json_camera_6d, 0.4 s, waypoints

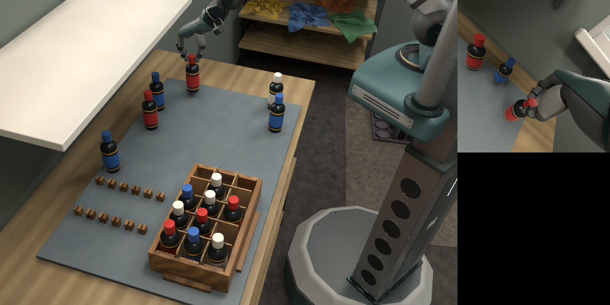R -113 -293 1373, -3 73 69, -96 -22 19, 16, tips 15 31 124, 21 62 126, 4 62 125. Base. Camera 1690, 4 -73 -69
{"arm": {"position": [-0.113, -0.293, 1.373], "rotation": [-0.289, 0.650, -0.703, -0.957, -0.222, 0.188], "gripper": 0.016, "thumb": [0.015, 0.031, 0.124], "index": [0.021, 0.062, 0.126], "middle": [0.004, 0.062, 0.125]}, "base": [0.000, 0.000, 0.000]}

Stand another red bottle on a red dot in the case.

{"arm": {"position": [-0.100, -0.215, 1.238], "rotation": [-0.063, 0.681, -0.729, -0.997, -0.068, 0.022], "gripper": 0.001, "thumb": [0.015, 0.038, 0.122], "index": [0.021, 0.057, 0.124], "middle": [0.005, 0.060, 0.124]}, "base": [0.000, 0.000, 0.000]}
